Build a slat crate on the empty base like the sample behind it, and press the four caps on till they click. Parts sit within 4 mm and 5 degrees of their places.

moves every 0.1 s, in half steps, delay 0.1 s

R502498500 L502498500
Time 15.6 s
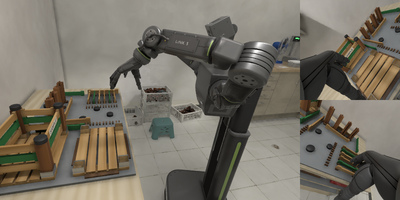C525 R478585524500600500400500504081t513490603i518589604m503590605r489590602l476588586e552540581 L483556402500600500600500496081t513510603i518411604m503410605r489410602l476412586e570520359

hold
Ri501500500r500491501l500498501
Rm501500500r500464495l502480506
Ri502500500m502500500r502446473l505455497
Rr502456456l506448474
Rr502478462l504466460
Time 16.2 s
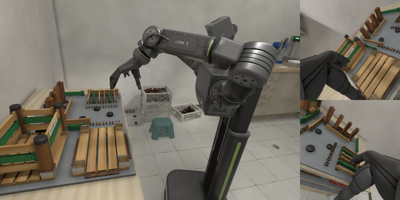C525 R478585524500600500400500504081t513490603i519589604m504590605r489555597l478567591e551540581 L483556402500600500600500496081t513510603i518411604m503410605r489410602l476412586e570520359

hold
Rl500499487
Rr500500496l500500496
R502496502r500501496l500500498 L502496502
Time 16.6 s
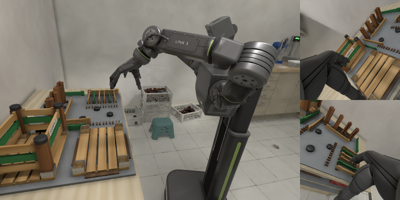C525 R478585524500600500400500504081t513489603i520589604m505590605r491533559l482533553e551540581 L483556402500600500600500496081t513510603i518411604m503410605r489410602l476412586e570520359

R502486502r500500498e500488500 L502486502e498486500
R502472502r500501499e498474500 L504472501e498472500
R502456500e498456498 L504456499e498456500
R504444499e498448498 L504444499e498448502
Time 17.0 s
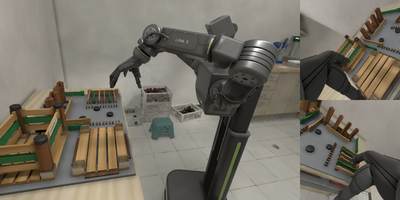C525 R478583524500600500400500504081t513489603i520589604m505590605r491533556l482533551e552539581 L483554402500600500600500496081t513510603i518411604m503410605r489410602l476412586e570518359

R504436499e500444498 L502436500e499444504
R502438502e500446498 L502438502e497444505
R502442502e498448498 L502442502e496446503
R502444500e498448498 L502446502e498446500
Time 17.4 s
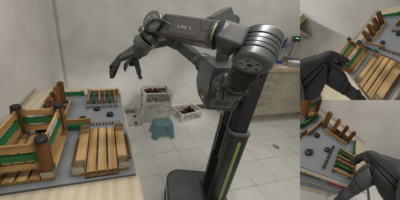C525 R478573524500600500400500504081t513489603i520589604m505590605r491534556l482533551e552530581 L483544402500600500600500496081t513510603i518411604m503410605r489410602l476412586e570509360

R502446500e498446498 L502446500e498446500
R502446500e498446498 L502444500e498446500
R502446500e498446498 L504444499e498446500
R502446502e498446498 L504446501e498446500
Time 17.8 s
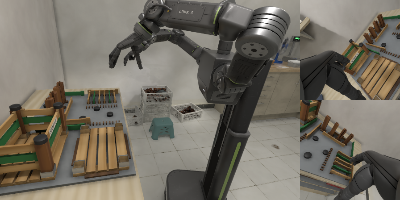C525 R478564524500600500400500504081t513489603i520589604m505590605r491534556l482533551e552521581 L483535402500600500600500496081t513510603i518411604m503410605r489410602l476412586e570500360

R502446502e498446498 L504448501e498446500
R502446502e498446500 L502446502e498446500
R502444500e498446498 L502444500e498444502
R504446499e498448498 L502446500e498446502
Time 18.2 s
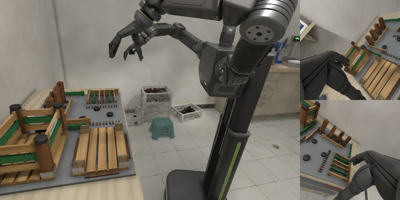C525 R478555524500600500400500504081t513489603i520589604m505590605r491534556l482533551e552512581 L483526402500600500600500496081t513510603i518411604m503410605r489410602l476412586e570491360

R504448499e498448498 L502448500e498448500
R504454499e498450500 L502454502e496450499
R502466502e498458500 L502466502e496458499
Le498474498
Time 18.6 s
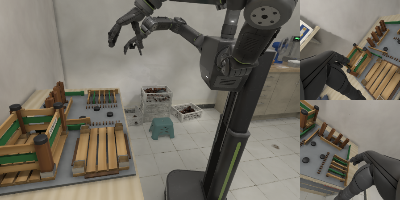C525 R478546524500600500400500504081t513489603i520589604m505590605r491534556l482533551e552503581 L483518402500600500600500496081t513510603i518411604m503410605r489410602l476412586e570482360

R502492502 L502492500
hold
hold
hold
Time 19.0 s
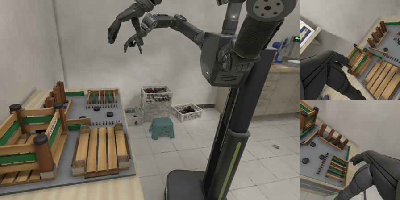C525 R478544524500600500400500504081t513489603i520589604m505590605r491534556l482533551e552500581 L483516402500600500600500496081t513510603i518411604m503410605r489410602l476412586e569479359

hold
B501499503
B504497510
B508494521
B513490533
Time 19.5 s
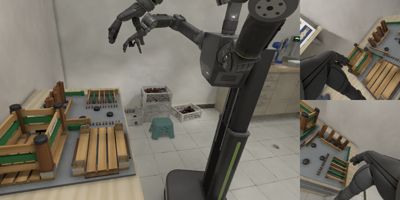C525 R476544522500600500400500502081t513489603i520589604m505590605r491534556l482533551e550500581 L484515400500600500600500498081t513510603i518411604m503410605r489410602l476412586e570479359

B517487544
B521484554
R500500502 B525483562
L504498501 B528481569
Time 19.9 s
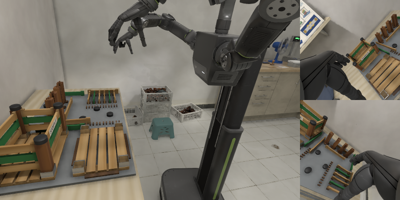C525 R462544510500600500401500489081t513489603i520589604m505590605r491534556l482533551e530500578 L486515390500600500599500511081t513510603i518411604m503410605r489410602l476412586e577479361

B530479575
B531478579
B532478581
B533478581
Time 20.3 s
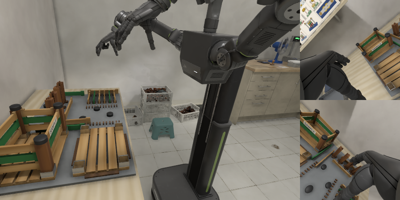C525 R444544485500600500406500467081t513489603i520589604m505590605r491534556l482533551e496500567 L494515374500600500594500533081t513510603i518411604m503410605r489410602l476412586e589479365

B532478579
B530479576
B528481572
B526482565
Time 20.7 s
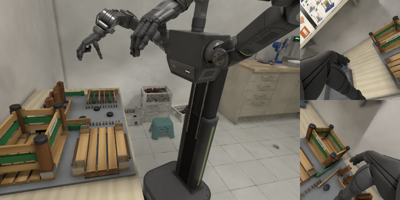C525 R431544456500600500416500446081t513489603i520589604m505590605r491534556l482533551e463499548 L505515359500600500584500554081t513510603i518411604m503410605r489410602l476412586e600479372

B523484557
B519486548
B515489538
B510492527
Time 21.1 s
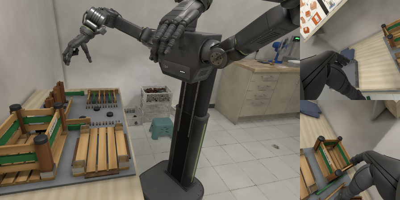C525 R427544435500600500425500434081t513489603i520589604m505590605r491534556l482533551e442499529 L515515350500600500575500566081t513510603i518411604m503410605r489410602l476412586e607479379

B505496515
hold
hold
hold
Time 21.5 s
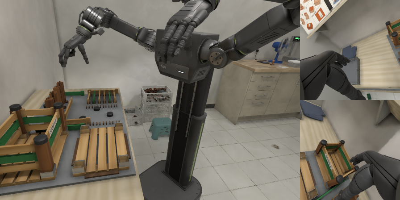C525 R426544430500600500428500431081t513489603i520589604m505590605r491534556l482533551e436499522 L518515349500600500572500569081t513510603i518411604m503410605r489410602l476412586e609479382

hold
hold
hold
hold
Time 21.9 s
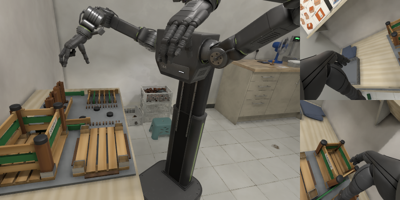C525 R426544430500600500428500431081t513489603i520589604m505590605r491534556l482533551e437500522 L518515349500600500572500569081t513510603i518411604m503410605r489410602l476412586e609479381

hold
R484512522500504500500t500502501i500495501m500498500
R464530542500510500500t500507501i500490501m500492500
R438550566500514500500t500511501i500486501m500488500
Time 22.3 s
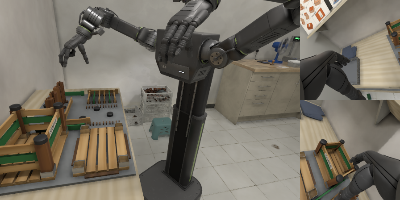C525 R425545431500600500427500432081t513490604i520586605m505589605r491534556l482533551e437500523 L518515349500600500572500569081t513510603i518411604m503410605r489410602l476412586e609479382

R425560583500518500500t500512501i500488500m500488500
R417566592500520500500t500512500i500496500m500488500e506546570
R415568595500522500500t500505500i500496500m500495500
R415568593500522502500t500505500i500497500m500495500
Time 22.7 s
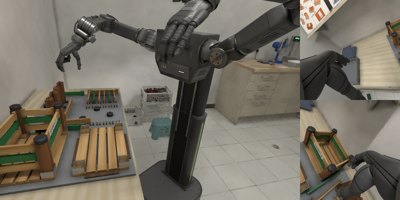C525 R412555444501600500420501439057t513505605i520574606m505574605r491534556l482533551e436508533 L518515349500600500572500569081t513510603i518411604m503410605r489410602l476412586e609479381

R415568593500522502500t500506500i500496500r500500499l500500499
R415568593500522502500t501520498i500491499m500491498r500500498l501500498
R413568593500522500500t500503500i500498500m500498500r500500499l501500500
R413570595502522500500t500496500i500502500m500501500r500500501
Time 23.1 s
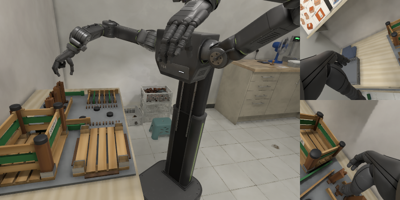C525 R398567459500600500413500450038t513516604i520567605m505567604r491534555l482533549e439515543 L518515349500600500572500569081t513510603i518411604m503410605r489410602l476412586e609479382

R413568595502520502500r500500501l500500501
R415568593500520502500
R415568593500522502500
R415568593500522502500
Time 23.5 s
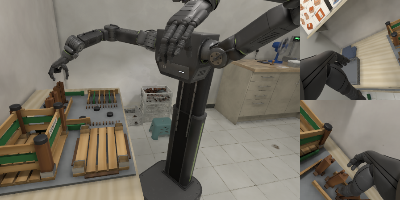C525 R383579475501600500408501461049t513509605i520571605m505570605r492534556l482533550e441521549 L518515349500600500572500569081t513510603i518411604m503410605r489410602l476412586e609479382

R416566590500522502500
R425558581500518502500
R438548568500516502500
R462530542
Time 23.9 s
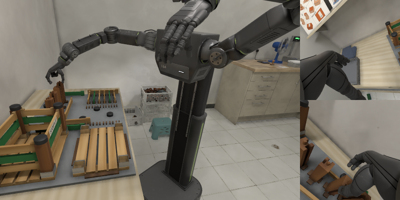C525 R369590490501600500404501472050t513508605i520571605m505570605r492534556l482533550e441525550 L518515349500600500572500569081t513510603i518411604m503410605r489410602l476412586e609479381

R482512522
hold
hold
hold
hold
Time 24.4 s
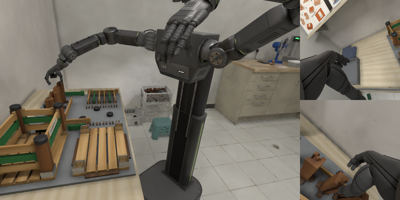C525 R365593494500600500403500475050t513508605i520571605m505570605r492534556l482533550e441526549 L518515349500600500572500569081t513510603i518411604m503410605r489410602l476412586e609479382

hold
hold
R504498499
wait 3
R505510505500502500500
R504526509498502500500
R504546509
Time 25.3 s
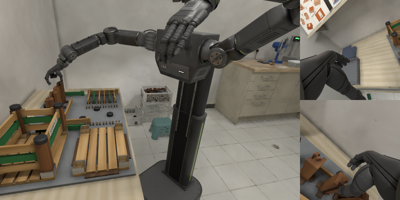C525 R365593494500600500403500475050t513508605i520571605m505570605r492534556l482533550e441526549 L518515349500600500572500569081t513510603i518411604m503410605r489410602l476412586e609479382

R503558505t500504500i500497500m500497500
R502552502t500510500i500492500m500492500
R502538500t500513500i500488500m500488500
R502520502t500512500i500488500m500488500
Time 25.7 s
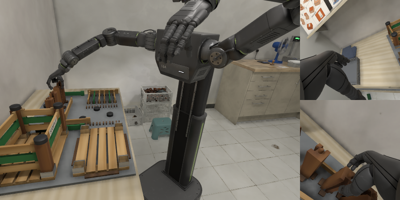C525 R365602495500600500403500476044t513511605i520568605m505568605r492534556l482533550e440528547 L518515349500600500572500569081t513510603i518411604m503410605r489410602l476412586e609479382

Rt500503500i500498500m500499500
Rt500506498i500498499m500499499r500500498l500501498
Rt501511496i499496498m500497498l501500498
Rt501515496i499491498m500492498r500500497l501500498
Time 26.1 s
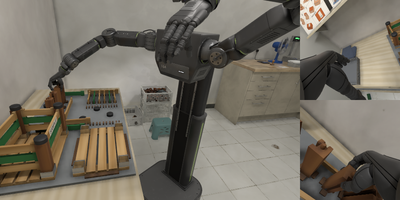C525 R365605495500600500403500476027t513520605i520560605m505560605r492534555l482533550e439528546 L518515349500600500572500569081t513510603i518411604m503410605r489410602l476412586e609479382

Rl501500498
R504482499r500500498
R506454499r500500498l500500498
R527432491500496500500r500500498l500500498
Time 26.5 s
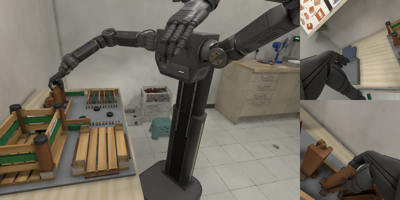C525 R365604495500600500403500476021t513524603i520558605m505558605r492534552l483533547e439528546 L518515349500600500572500569081t513510603i518411604m503410605r489410602l476412586e609479382

R561426477500488500500r500500498
R597436464500482500500
R620452455500476500500r500500498l500501498
R631466451500474500500
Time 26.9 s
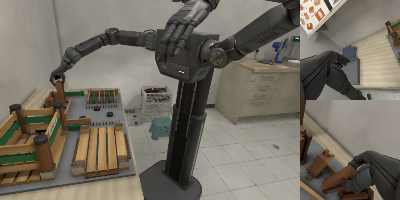C525 R373594492500600500404500471021t513524603i520558605m505558605r492534550l482533545e443527553 L518515349500600500572500569081t513510603i518411604m503410605r489410602l476412586e609479382

R634474448500472498500
R634478446500472498500r500501499l500501499
R633480442500470498500
R630480437500468498500
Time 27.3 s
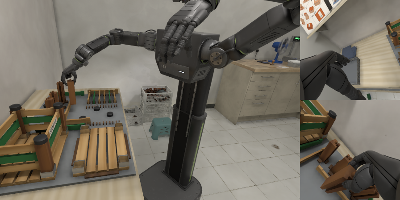C525 R394589483500600500410499457021t513524603i520558605m505558605r492534549l482534544e448528560 L518515349500600500572500569081t513510603i518411604m503410605r489410602l476412586e609479382

R627482429500466498500
R623486420500464498500r500501499
R617488413500462498500e464484452 Le498498500
R612492406500460498500
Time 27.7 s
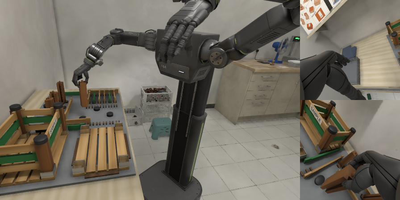C525 R415586472500600500419499441021t513524603i520558605m505558605r492535548l482535543e448528559 L518515349500600500572500569081t513510603i518411604m503410605r489410602l476412586e609479381

R604492399500458498500
R601494394500456498500
R594496389500456498500
R591498386500454498500e454478375
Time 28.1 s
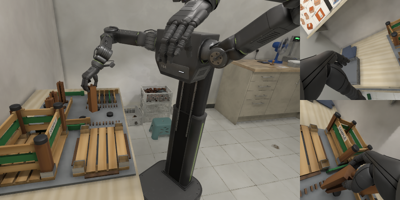C525 R432584455500600500435500424021t513524603i520558605m505558605r492535547l482535543e440524547 L518515349500600500572500569081t513510603i518411604m503410605r489410602l476412586e609479382

R586500383500454498500e461476367
R584498383500454500500
R584498383498454500500
R584498383498454498500
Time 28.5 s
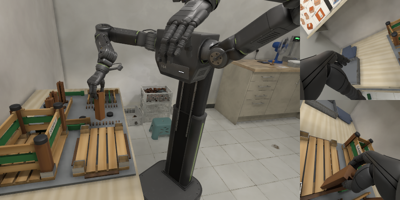C525 R447584436500600501457501410021t513524603i520558605m505558605r492535547l482535543e433520526 L518515349500600500572500569081t513510603i518411604m503410605r489410602l476412586e609479382

R584500381498454498500e501490363
R584498381498456498500e509488365
R584498381498456500500e521488363
R584498381498456500500e529492370
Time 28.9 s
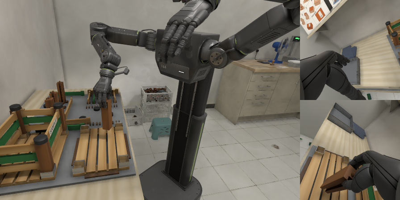C525 R460585416501600501482501402021t513524603i520558605m505558605r492535547l482535543e432518504 L518515349500600500572500569081t513510603i518411604m503410605r489410602l476412586e609479382

R584498383498454500500e539500370
R584498383498454498500e546504376
R584498383498454498500e555512379
R572512400498460498500e554522395
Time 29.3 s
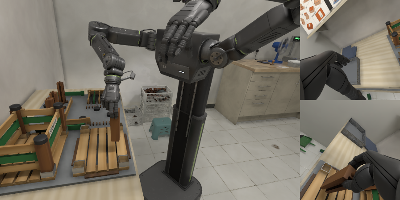C525 R474584396500600501508501400021t513524603i520558605m505558605r492535547l482535543e437517482 L518515349500600500572500569081t513510603i518411604m503410605r489410602l476412586e609479382

R551534428498472498500e543536422
R529544460e527536454
hold
R504516497498498500500
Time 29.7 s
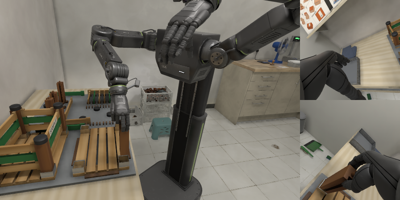C525 R484589382501600502527501404021t513524603i520558605m505558605r492535547l482535543e445521468 L518515348500600500572500569081t513510603i518411604m503410605r489410602l476412586e609479382

hold
R501500504
R501498504498500500500
hold
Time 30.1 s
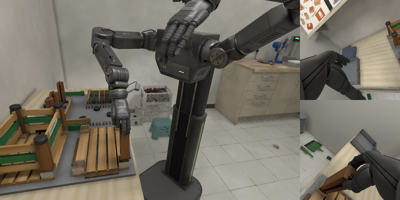C525 R484591381501600501528501404021t513524603i520558605m505558605r492535547l482535543e446523467 L518515349500600500572500569081t513510603i518411604m503410605r489410602l476412586e609479382

hold
hold
hold
hold
R499498504
